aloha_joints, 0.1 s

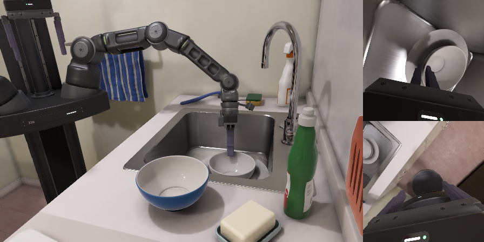R joints -117 15 -78 108 -1 81 38, 321 -3 496, 1 0 -100, 0 -100 0, 110. L joints 47 61 12 57 -9 48 8, 575 511 77, 23 -22 -95, 70 -64 32, 13. Torso joints 595. Camera 1188 -104 560, -78 51 -37, 57 82 -7
[0.821, 1.065, 0.217, 0.993, -0.160, 0.840, 0.136, 0.12, -2.050, 0.258, -1.368, 1.888, -0.022, 1.411, 0.667, 1.00, 0.595]

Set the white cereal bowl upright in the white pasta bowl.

[0.820, 1.066, 0.216, 0.993, -0.160, 0.841, 0.138, 0.31, -2.050, 0.258, -1.368, 1.887, -0.023, 1.411, 0.666, 1.00, 0.595]
